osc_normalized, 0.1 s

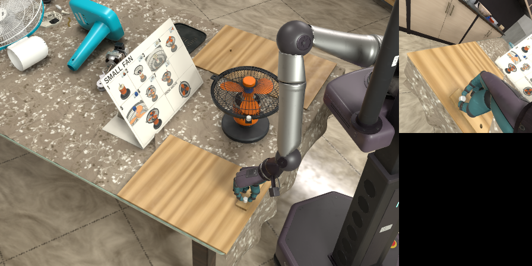R 10 484 39, 0 0 -100, 51 86 0, 6, tips 15 29 124, 16 57 126, 6 43 74, -10 40 66, -21 39 59. Base. Camera -839 946 1391, 64 -23 -74, -35 -94 -1

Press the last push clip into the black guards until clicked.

[-0.002, -0.001, 0.040, 0.000, 0.000, 0.000, 1.00, 0.003, 0.023, -0.010, 0.007, -0.022, -0.011, 0.000, 0.000, 0.000, 0.000, 0.000, 0.000, 0.003, 0.000, -0.006, 0.000, 0.000, 0.000]
